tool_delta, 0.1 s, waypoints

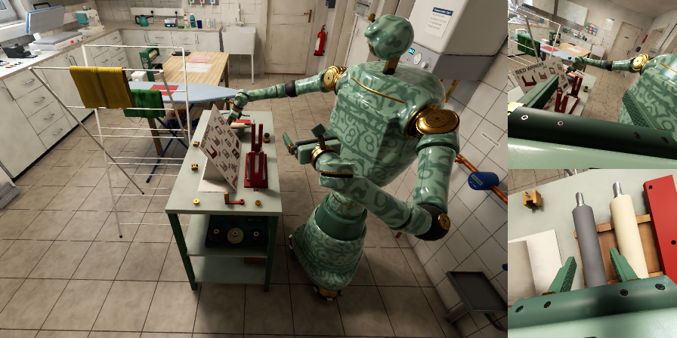R -151 749 1331, -47 88 3, 3 -1 100, 58. L 161 378 626, -19 7 98, 98 -9 20, 110. Base. Camera 834, 1 64 77, 100 -2 0

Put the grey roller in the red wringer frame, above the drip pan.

R499499522500499499496 L500500500 B500500501
